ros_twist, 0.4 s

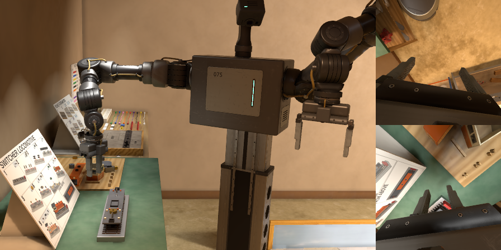R 353 -470 98, 0 0 -100, -100 2 0, 41. L 440 366 349, 0 0 -100, 0 100 0, 110. Base. Camera 1477 489 605, -88 -44 -21, -45 89 4

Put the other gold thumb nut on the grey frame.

right_twist: {linear: {x: -0.150, y: -0.191, z: -0.005}, angular: {x: -0.01, y: 0.00, z: 0.91}}
right_gripper: {position: 0.041}
left_twist: {linear: {x: 0.000, y: 0.000, z: 0.000}, angular: {x: 0.00, y: 0.00, z: 0.00}}
left_gripper: {position: 0.110}
cmd_vel: {linear: {x: 0.000, y: 0.000}, angular: {z: 0.000}}
